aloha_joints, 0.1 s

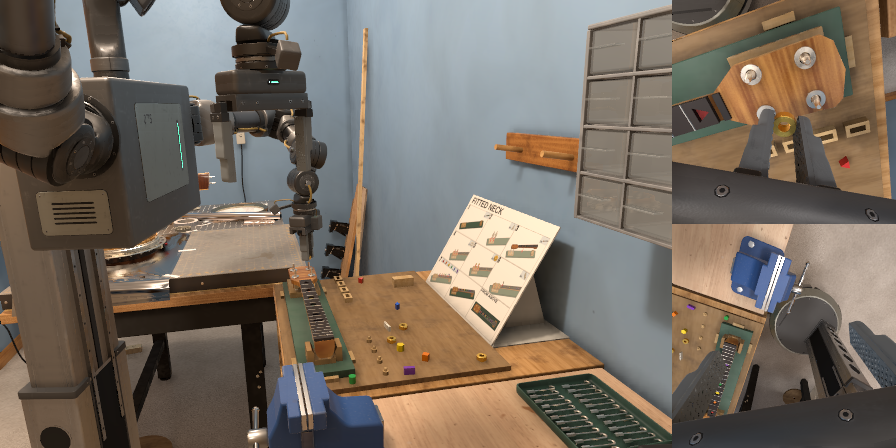R joints 152 39 -124 130 -68 41 -142, 381 -280 1342, 0 0 -100, -70 -72 0, 110. L joints 92 64 -117 131 -70 -16 136, 347 388 1015, 1 1 -100, 31 95 1, 19. Torso joints 904. Base. Camera 502 -921 1417, -5 97 -23, 100 4 -4
[1.610, 1.116, -2.041, 2.290, -1.226, -0.276, 2.376, 0.17, 2.661, 0.686, -2.172, 2.266, -1.184, 0.718, -2.472, 1.00, 0.904, 0.000, 0.000, 0.000]

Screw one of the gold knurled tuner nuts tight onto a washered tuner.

[1.561, 1.069, -2.051, 2.390, -1.228, -0.352, 2.636, 0.00, 2.660, 0.683, -2.171, 2.265, -1.183, 0.718, -2.470, 1.00, 0.904, 0.000, 0.000, 0.000]
